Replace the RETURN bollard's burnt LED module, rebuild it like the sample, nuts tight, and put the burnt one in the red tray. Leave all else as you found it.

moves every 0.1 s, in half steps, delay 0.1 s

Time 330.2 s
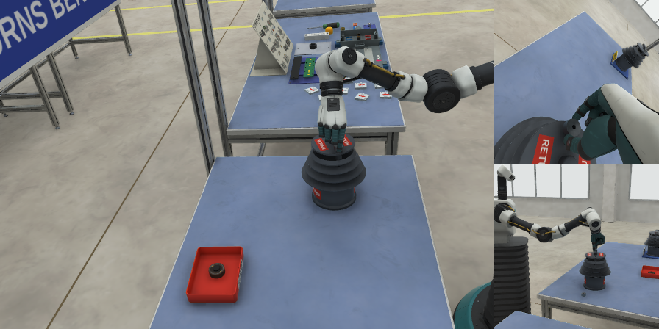C534 R547673522500600500488500401012t515527625i515566626m507543574r490540566l479539560e621649542

Rt501513496i502484495m500500497r500500497l501500497
Rt501514495i502484495
R504496499500518500500t502515496i503484495m500500497r500500497l501501497
R504496501500550500500i503484495m500500497r500500497
R504496501500576500500m500500497l500500498
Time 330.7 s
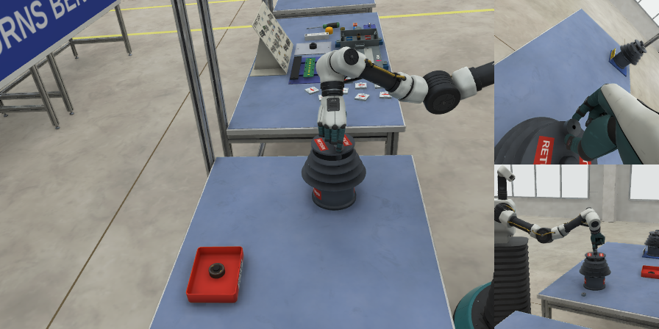C534 R547673522500600500475500403011t515528624i516565626m507544569r490540562l479540555e623654544

R504496499500594500500m500500497r500500497l500500498
R504496499502604500500
R504496499502610500500m500500497r500501497l500501498
R504496499500610500500
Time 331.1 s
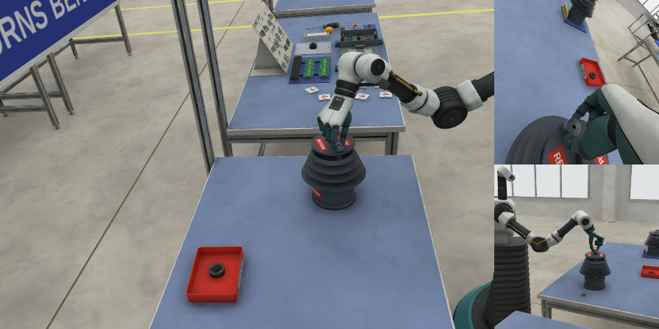C534 R547673522500600500426500433011t515529624i516565626m507544567r490540559l479540554e630665545

R504496499500610500500m500500497r500501498l500501498
R504496499502610500500
R504496499502610499500
R505496497502612499500t503514496m500501499r499501499l500501499
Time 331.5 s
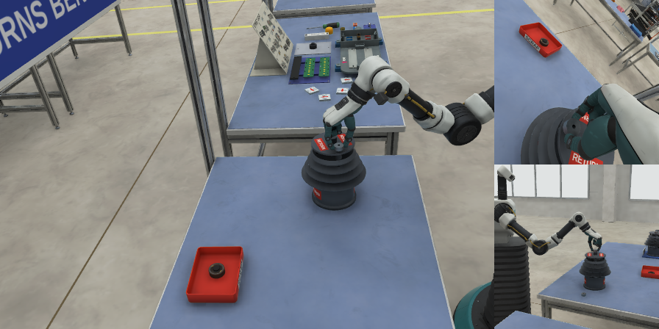C534 R547673523500600499400500499011t515529624i516565626m507544564r490541557l478541552e634672533

R505496497502612499500
R505496497502612499500
R505496497502612499500r500502499
R503496497502608499500
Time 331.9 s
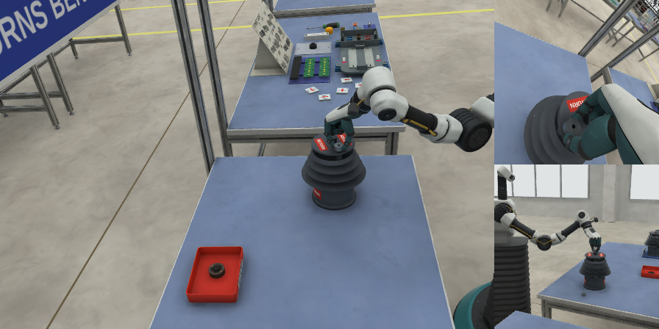C534 R547673523500600499427501568011t516528624i516565626m507545563r490542556l478542551e634668517

R503494497502602499500
R503494497502594499500
R504494499502572500500
R504494499502538500500
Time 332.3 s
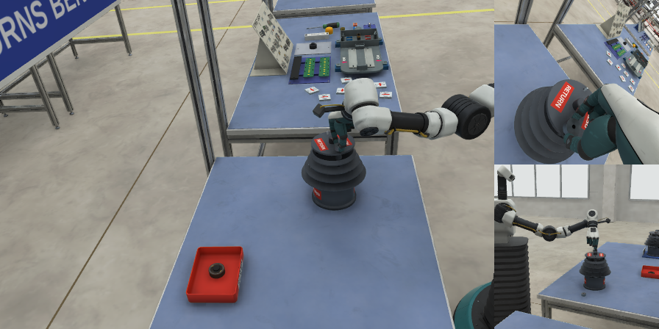C534 R547673522500600500485500599011t516528624i516565626m507545563r490543556l478542551e627653510

R504494499500512500500
hold
hold
hold
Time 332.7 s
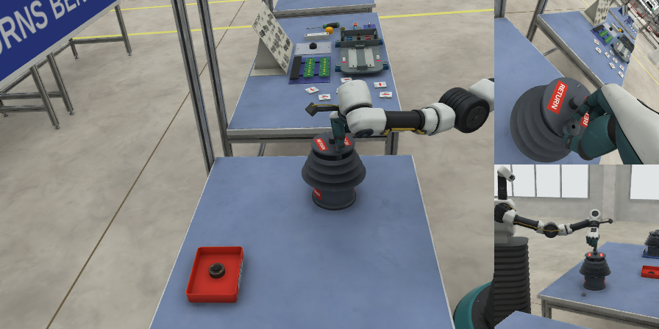C534 R547673523500600500495500600011t516528624i516565626m507545563r490543556l478542551e625647509

hold
hold
R502494499
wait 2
R502494499500494500500t500511497i501488497
R502494499500484500500t500504499i500496499
R502494499500456500500t500499500i500501500
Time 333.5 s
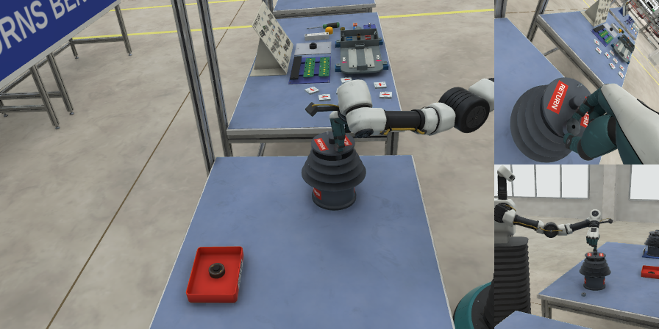C534 R547673522500600500494500600011t516528624i516565626m507545563r490543556l478542551e625648509

R502496499500426502500t500497500i501503500
R504496499500404502500t500495500i501505500
R504498499500392500500t499493500i500507500m500499505r500498504l500498503
R502496499500382500500t499495500m500498507r500499503l501497505
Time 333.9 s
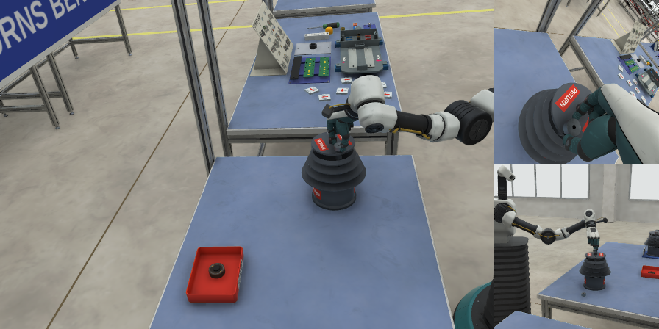C534 R547673522500600500445500584017t516524624i516569626m507545563r490543556l478542551e632664513

R502498500500376500500i499502500m500498508r500498507l500499503
R502496500500376500500m499500506r500500504l501499505
R502496499500376500500m499501504r500500504
R502496499500376500500r500500502l501499504
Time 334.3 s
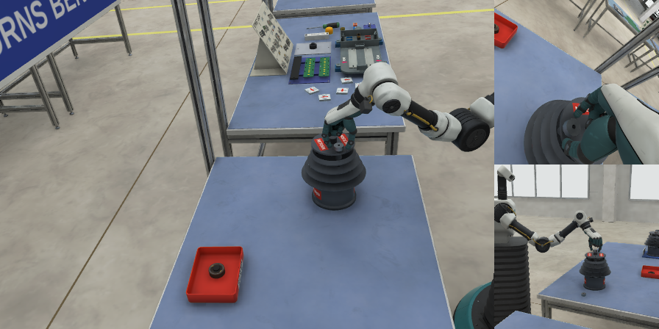C534 R547673522500600500401500516022t515521624i515573626m506543572r490541562l478540556e634672528

R502496499498376500500m500500502r500500502l500500502
R504496499498376500500
R504494499498376500500m500500501r500499501
R502496499498384500500r500499501
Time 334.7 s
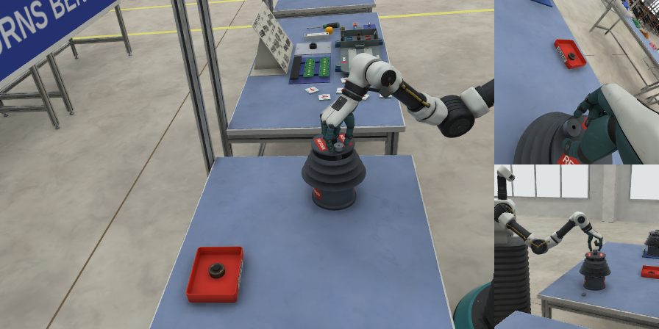C534 R547673522500600501416501446022t515521624i515573626m506543574r490541565l479539559e632668541

R502494499498396500500
R502496499498408500500
R504494499498432500500r500500501
R504494499498464500500
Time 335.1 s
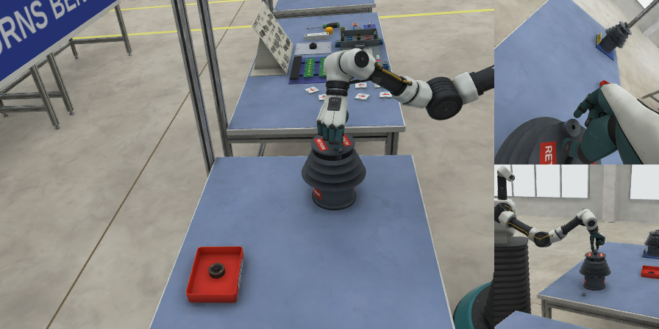C534 R547673522500600501473501404022t515521624i515573626m506543574r490540565l478539559e624654543

hold
hold
hold
hold
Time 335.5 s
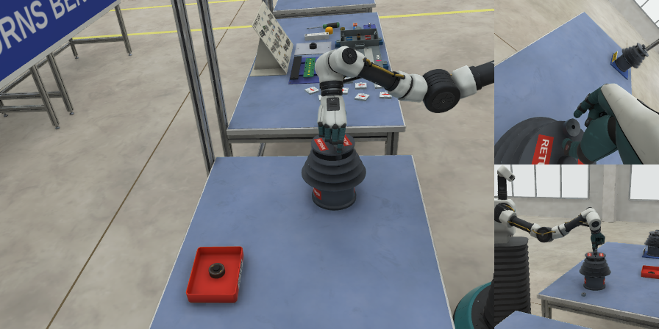C534 R547673522500600500488500401022t515521624i515573626m506543574r490540566l478539559e621649542

hold
R503498497
hold
R504498499
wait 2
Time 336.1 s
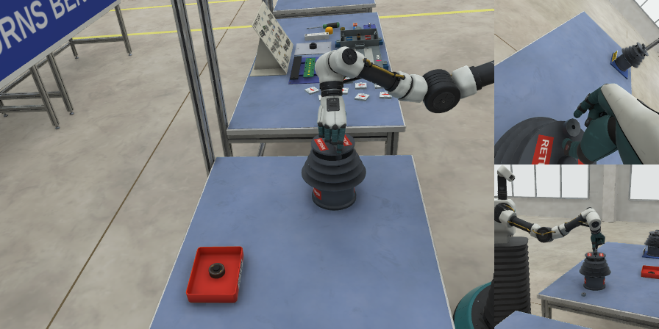C534 R547673522500600500488500401022t515521624i515573626m506543574r490540566l478539559e621649542

hold
Rt500505500i500493500
hold
Ri500493499
Rt499504500i500493499
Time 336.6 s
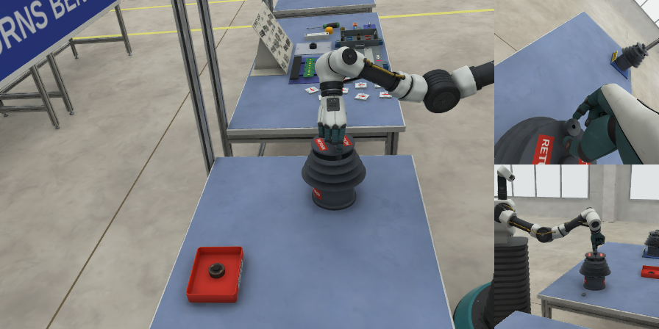C534 R547673522500600500488500401016t515525624i515568626m506543574r490540566l478539559e622649542

Rt500504500i500498500
Rt500501500i500499500
Rt501504499i501494498r500500499
Rt501509498i502488497m500500497r500500497l500500498
R502496499500504500500t501513496i502484495l501500497
R504496499500530500500m500500497r500500497
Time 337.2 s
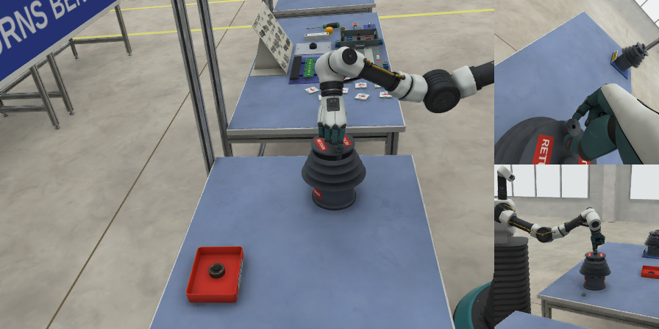C534 R547673522500600500488500401013t515527624i515566625m506543574r490540565l478539559e622649542

R504496499500562500500t501514497m500500497r500500497l501501497
R506496499502584500500t501510498i501490498m500500497r500500497
R504496501502596500500t502506499i501494499m500500497r500500497l500500498
R504496499500606500500t503506499i501493499m500500497r500500497l500500498
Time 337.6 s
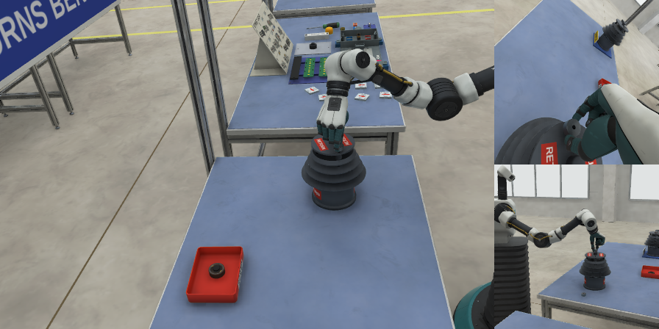C534 R547673522500600500456500410012t514527624i515565625m506543569r490540561l479540555e626659545

R504498499500610500500t503507498i502490497m500500497l500500498
R505498497500610500500t502509498i501488497m500500497r500501498l500501498
R502498499500610500500t502510497i502487496m500500497r500501498
R504496499500610500500t502511497i502486496m500501498l500501499
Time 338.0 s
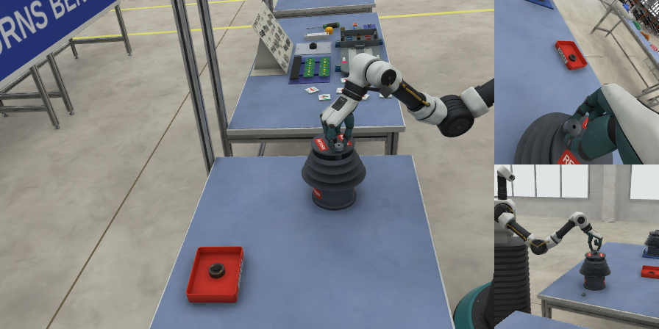C534 R547673522500600500407500462011t515528624i515565626m506543566r490540558l479540553e633671539

R504496499502610499500t502513497i502485496m500501498r499501499l500501499
R505496497502610499500m500501499r499501499
R505496497502610499500t502512497m500501499
R504498499502610499500i502485495r500501499
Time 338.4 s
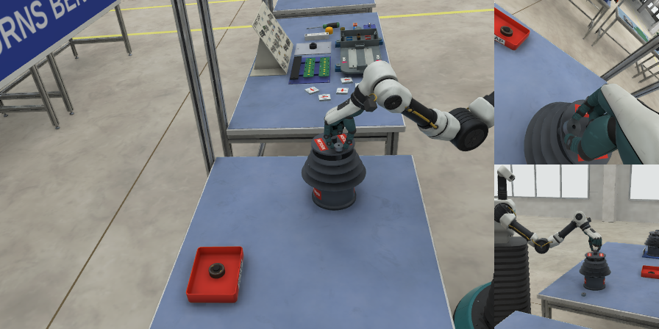C534 R547673522500600499406500535011t515528624i515565626m506544563r490542557l478542551e635671522

R504496499502610499500
R505496497500606498500
R505496497500600498500
R507496497500590498500
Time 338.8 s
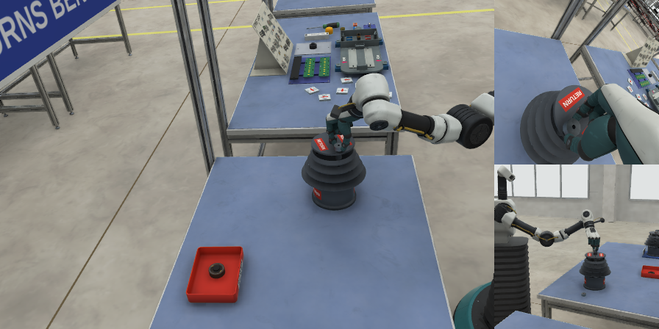C534 R547673523500600500454500589011t515528624i515565625m506545563r490542556l478542551e630660512

R507496497502558499500
R507496497500526500500
hold
hold
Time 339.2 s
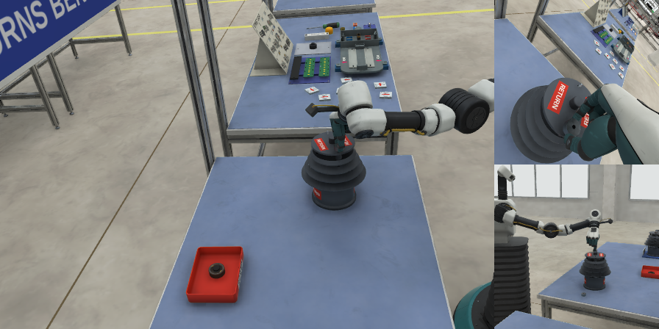C534 R547673522500600501495499600011t516528624i515564625m506545563r490542556l478542551e625648509

R504496499500500500500
hold
hold
hold
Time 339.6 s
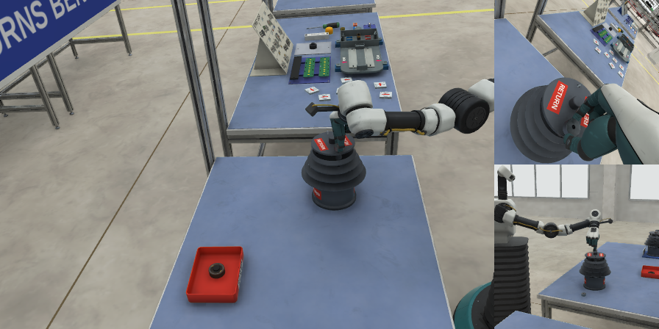C534 R547673523500600500495500600012t516528624i515564625m506545563r490542556l478542551e625648509

R505496497500492500500t501511497i502488496
R505496497498482500500t500505499i501495499
R505496497498454500500t500499500i500501500
R503496497499426498500t500497500i500502500
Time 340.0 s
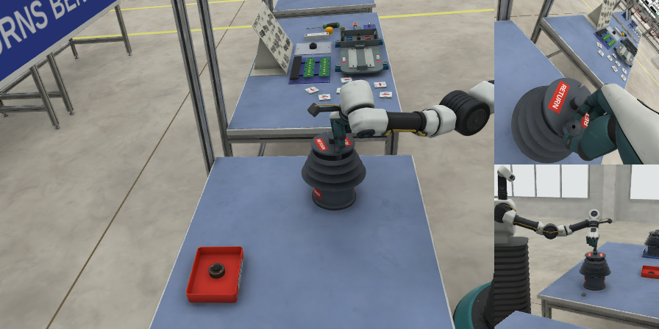C534 R547673522500600500483500599013t517528624i515566626m506545563r490542556l478542551e627652510

R502498499500402500500t499495500i500503500
R502496499500390500500t499493500i500505500m500499504r500500503l501498502
R502498500500382500500t499495500i501505499m500498507r500499504l501498503
R502496500500378500500i500503500m500499508r500497504l501498504
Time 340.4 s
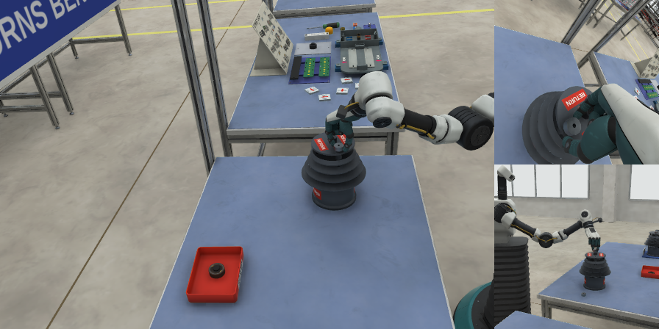C534 R548673522500600500430501571020t516522624i515571626m506544565r490542558l479541552e632664513

R502496500500374502500m500500506r500499505l500499505
R502496499500376502500t499500500m500500505r500499505
R502496499500376500500m500500502r500500504l500500503
R502496499500376500500m500500502
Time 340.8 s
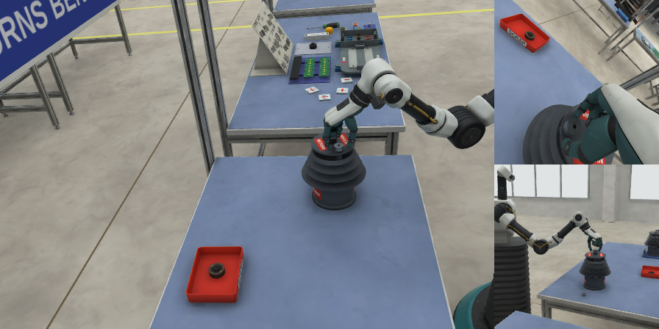C534 R547673522500600500400500495023t515520624i515573626m506543573r490540564l478539558e635672528

R502496499498378500500r500500502l500500502
R502496499498376500500r500500501
R502496500498384500500
R502494499496398499500
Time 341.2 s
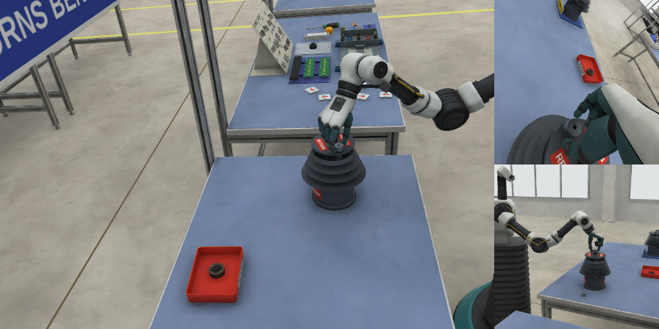C534 R547673522500600501436501423022t515521624i515573626m506543574r490540566l478539560e630666544

R502494499499408498500
R504494499498432500500
R504494499500462500500
R504496499500488500500
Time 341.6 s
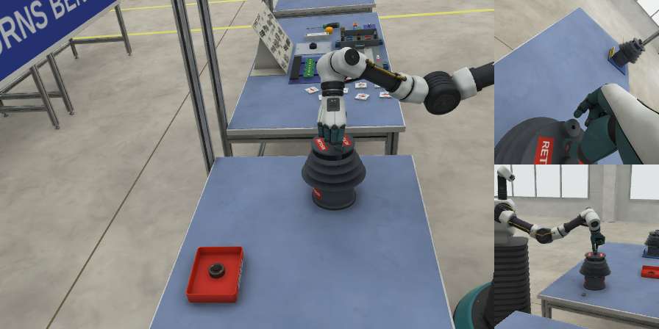C534 R547673522500600500486500401022t515521624i515573626m506543574r490540566l478539560e622651542

R504496499
hold
Rt500504500i500494500
hold
Rt500504500i500494499
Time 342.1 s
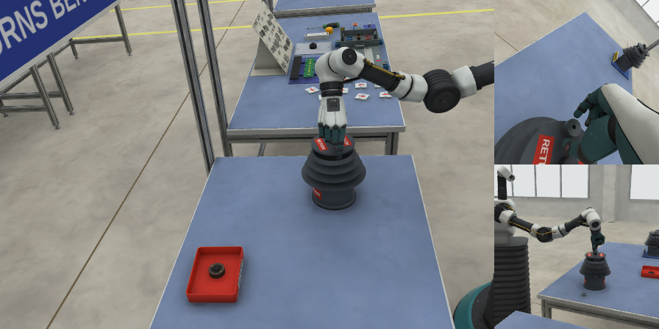C534 R547673522500600500489500401021t515521624i515572626m506543574r490540566l478539560e621649542

Rt500504500i500494499
Ri500495500
Rt500503500
Rt500499500i500501500
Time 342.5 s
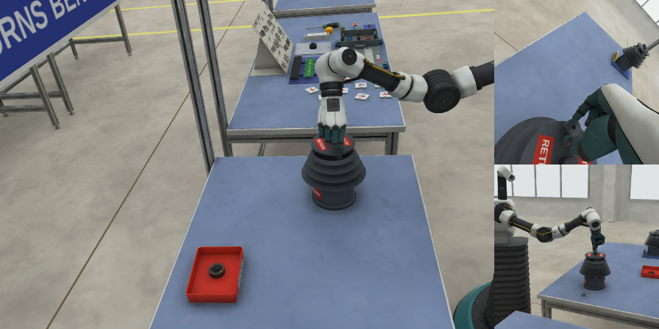C534 R547673522500600500488500401013t515526624i515565625m506543574r490540566l478539560e621649542

Rt501505499i501495498r500500499l501500499
Rt501510498i502490497m500500497r500500497l501500497
Rt501514497i502486496
R504496499500506500500m500500497r500500497l501500497
R504496499500534500500t501513496i502486496m500500497r500500497l501501497
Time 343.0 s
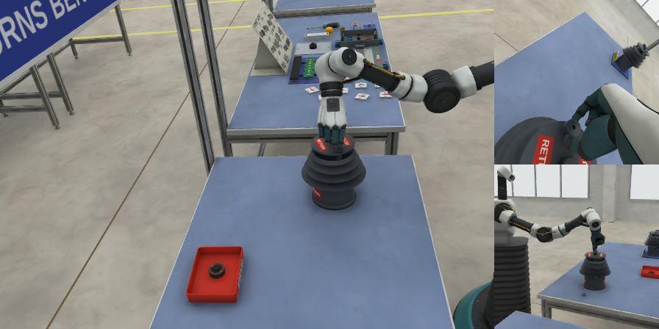C534 R547673522500600500488500401011t515528624i516564625m507544571r490540563l479539557e621649542

R504496501500564500500i502487496m500500497
R504496501500588500500m500500497r500500497l500500498
R504496501500600500500m500500497r500500497l500500498
R504496499502606500500
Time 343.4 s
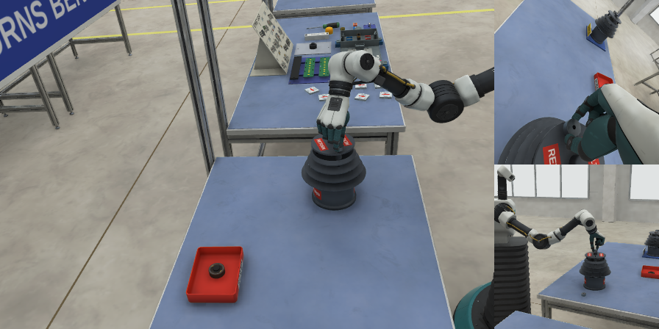C534 R547673522501600500447500415010t514528624i516564625m507544568r490540560l479540554e627660545

R504496499502610500500m500500497r500501498l500501498
R502496499500610500500
R502496499500610500500t503512497m500500497r500501498
R504496499502610500500
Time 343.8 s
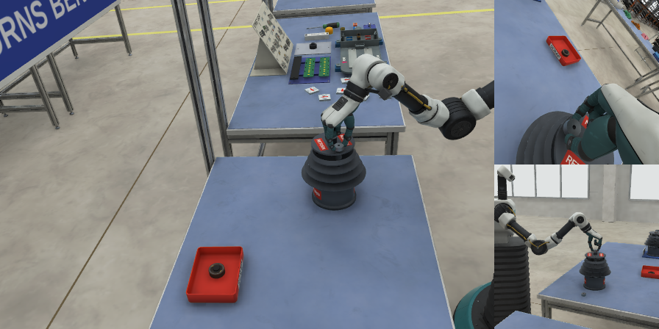C534 R547673522500600499404500472010t514528624i516564625m507544565r490541558l479541552e633671538

R504496499502612499500m500501498r499501499l500501499
R504496499502610499500
R505496497502610499500
R505496497502608499500r500502499
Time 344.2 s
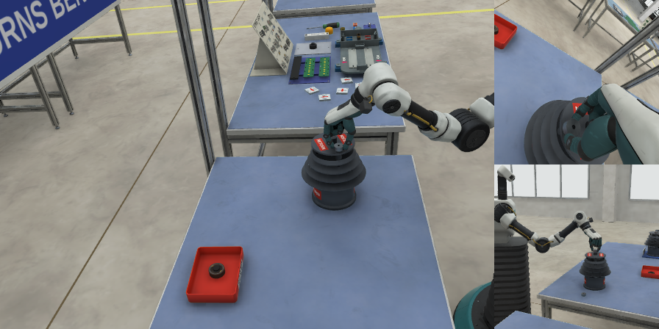C534 R547673523500600499411500546011t516528624i516564625m507545563r490541556l478541551e635671522

R503496497500608498500
R503496497500606498500
R503496497502598499500
R504496499502586500500
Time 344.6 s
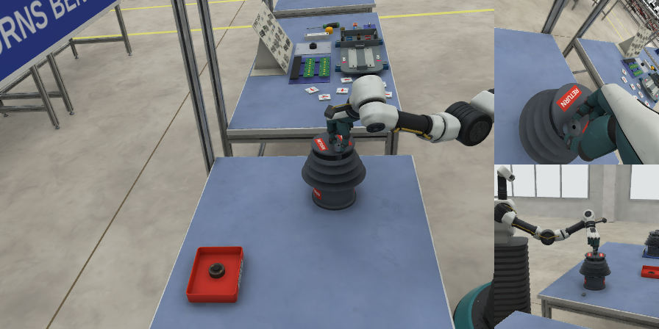C534 R547673523500600500463500593011t515528624i516564625m507545562r490543556l478542551e630660512

R504494499500556500500
R504494499500524500500
hold
hold
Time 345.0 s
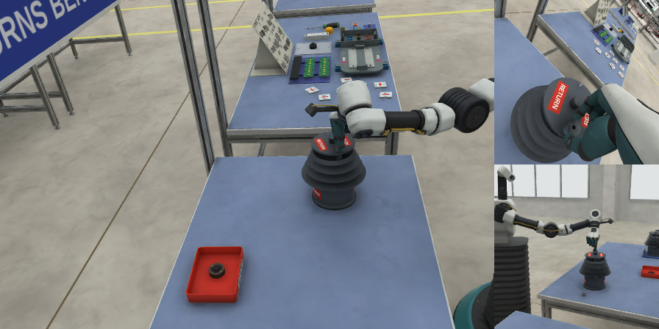C534 R547673523500600500495500600011t515528624i516564625m507545562r490543556l478542551e625647509

hold
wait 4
R502494499500494500500t501506499i501493498
R502494499500484500500t501500500i500499500
R502494499500456502500t500498500i500502500
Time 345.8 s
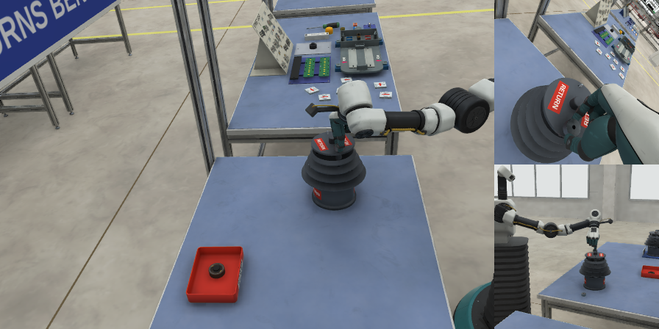C534 R547673523501600500490500600012t516527624i516565625m507545562r490543556l478542551e626649509

R504496499498430501500t500496500i500504500
R504496499498408500500t499494500i500507500m500499503r500499502l500499501
R502498499500394500500i500507500m500499507r500496503l501497503
R502498499502384500500i500504500m500498507r500499505l501498505
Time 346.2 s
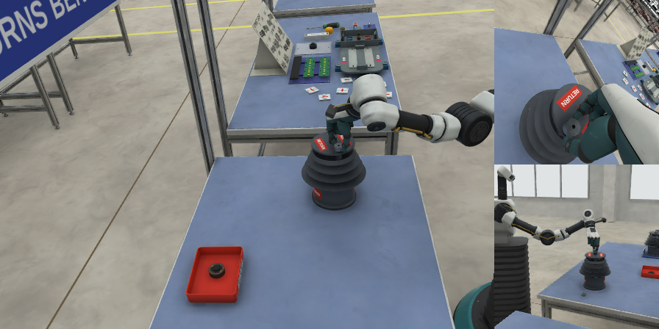C534 R547673522500600499438501579020t515522624i515572625m507544565r490542557l478540552e632664513

R502498499502378500500m500499507r500499504
R504494501500376500500m500500505r500501505
R502496499500376500500l500500502
R502496499498376500500m500501502r500500503
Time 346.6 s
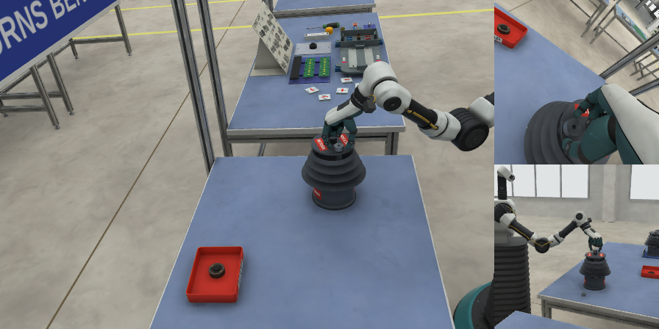C534 R547673522500600501400500508022t515521624i515573625m507543573r490541563l479539556e635672527

R502496499498376500500r500500502l500500502
R504496499498376500500
R504496499498376500500r500499501l500500502
R502494499498380500500r500499501
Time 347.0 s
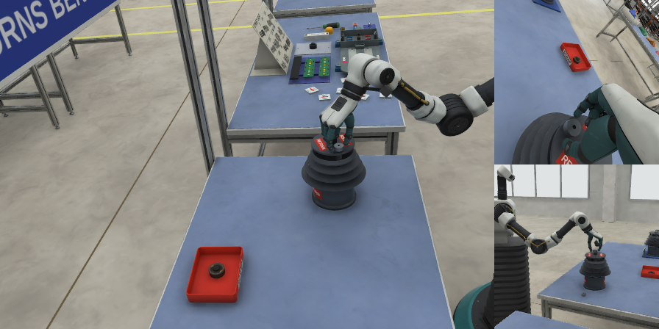C534 R547673522500600501421501439022t515521624i516573625m507544574r490541565l478539558e632669541

R502494499498394500500
R502494499498404500500
R504496499498430500500
R504494499498462500500
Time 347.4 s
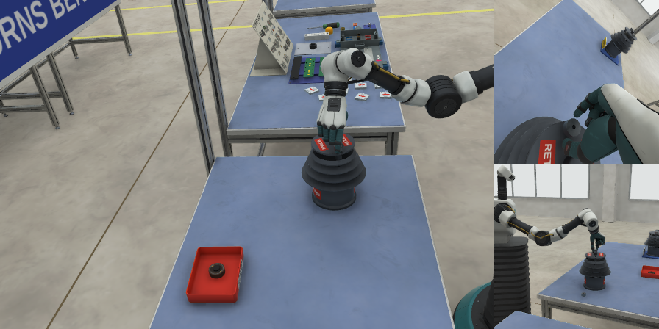C534 R547673522500600500479500402022t515521624i516573625m507544574r490540566l478539559e624655544

hold
hold
hold
hold
hold
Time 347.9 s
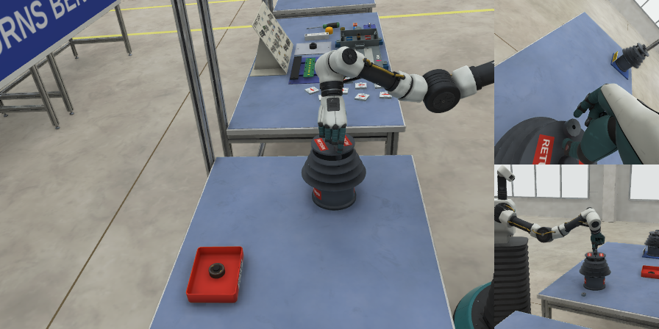C534 R547673522500600500488500401022t515521624i516573625m507544574r490540566l478539559e621649542

hold
R502498499
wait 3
Rt500504500i500495500
hold
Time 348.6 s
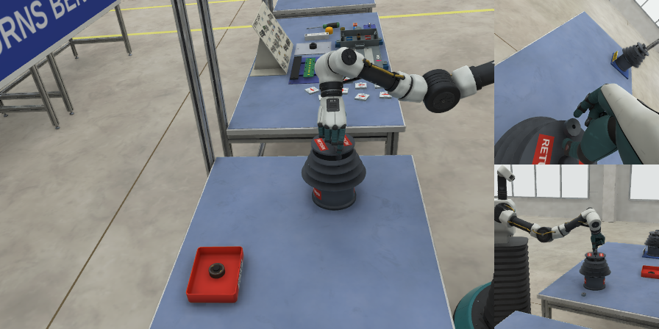C534 R547673522500600500488500401022t515521624i516573625m507544574r490540566l478539559e621649542

Rt500504500
Rt500504500i500495500
hold
Rt500503500i500495500
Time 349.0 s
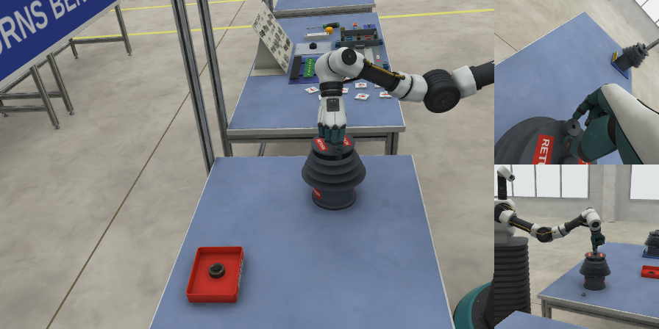C534 R547673522500600500488500401015t515525624i516568625m507544574r490540566l478539559e621649542

R504496499t500501500i499500500
Rt500504499i500494498
Rt500510498i501489497m500500497r500500497l501500498
Rt501514496i502485495
R504496499500506500500i502486496m500500497r500500497l501501497
R504496499500532500500i502486496m500500497r500500497l501501497
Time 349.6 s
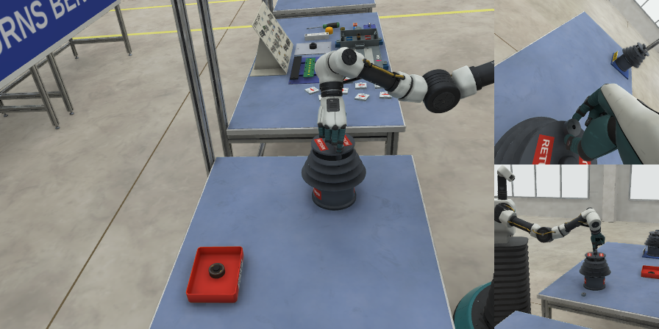C534 R547673522500600500488500401011t515528624i515565625m507544572r490540564l479539558e621649542

R504496499502564500500m500500497r500500497
R504496501502588500500m500500497r500500497l500500498
R504496501500600500500t502513497m500500497r500500497l500500498
R504496499500606500500
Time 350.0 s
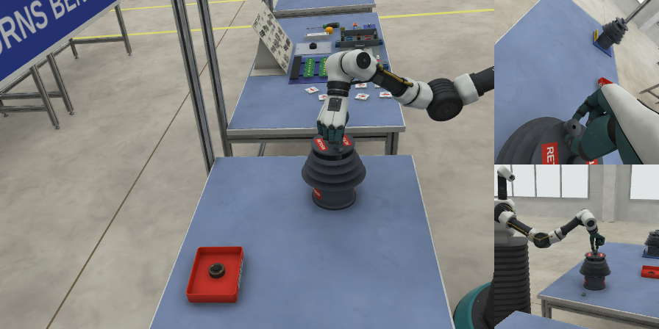C534 R547673522500600500447500415011t515528624i515565625m507544568r490540560l479540554e629663545

R502496499500610500500m500500497r500501498l500501498
R502496499500610500500
R502496499500610500500m500500497r500501498l500501498
R504496499502610500500
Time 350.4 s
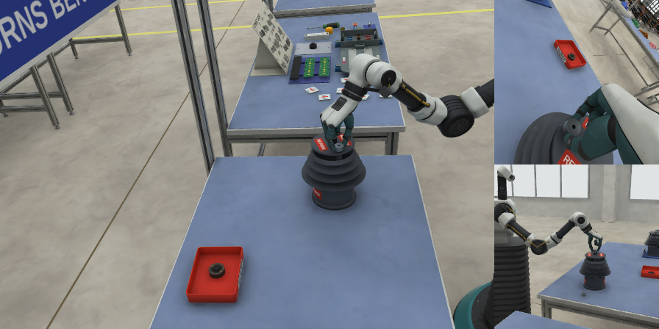C534 R547673522500600499407500464011t515528624i515565625m507544565r490541558l479541552e633671538

R504496499502610499500
R502496499502610499500m499501499r499502499l500501499
R502496499502610499500
R502496499502610499500
